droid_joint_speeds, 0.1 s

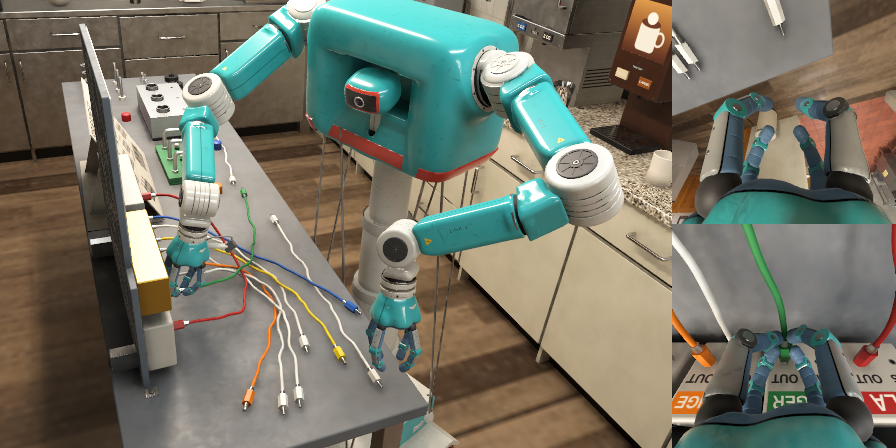R joints 60 18 -76 62 53 -70 37, 530 -110 69, 22 -8 -97, 89 42 16, 14, tips 0 -10 121, 12 0 122, 0 17 123, -14 0 123. L joints 59 68 -89 112 57 -66 70, 404 359 130, 16 18 -97, -99 -2 -17, 37, tips 0 25 123, 25 0 123, 0 -25 123, -25 0 123. Torso joints 640. Base. Camera 1058 818 881, -62 -58 -52, -71 70 6

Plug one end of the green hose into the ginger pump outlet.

[0.02, -0.05, 0.03, -0.17, 0.06, 0.05, -0.14, 1.00, 0.000, 0.000, 0.000, -0.009, 0.000, -0.014, 0.000, -0.010, -0.010, 0.005, 0.000, -0.014, 0.00, -0.01, 0.00, -0.01, 0.01, 0.00, -0.01, 0.70, 0.000, 0.000, 0.000, 0.000, 0.000, 0.000, 0.000, 0.000, 0.000, 0.000, 0.000, 0.000, 0.000, 0.000, 0.000, 0.00]
